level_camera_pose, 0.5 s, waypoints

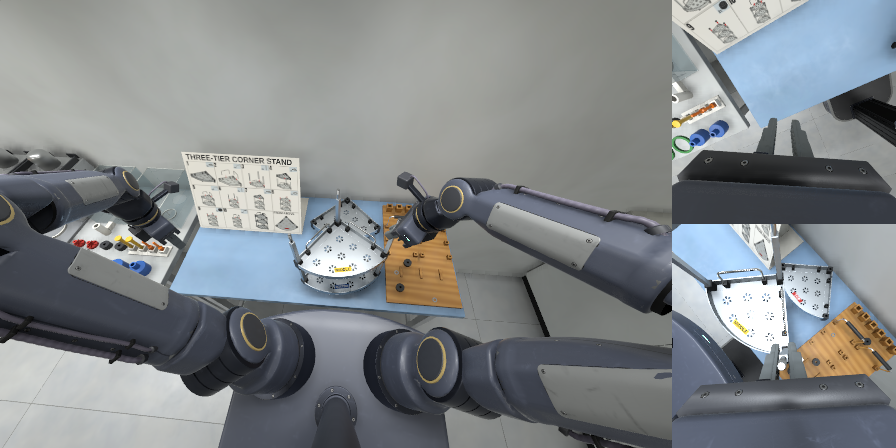R 142 482 294, -33 91 27, 64 0 77, 11. L -446 553 304, 0 100 0, 82 0 -57, 20. Base. Camera 784, 0 83 55, 100 0 0
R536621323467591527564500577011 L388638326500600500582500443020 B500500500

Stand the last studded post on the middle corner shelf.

R536626323467591527564500577000
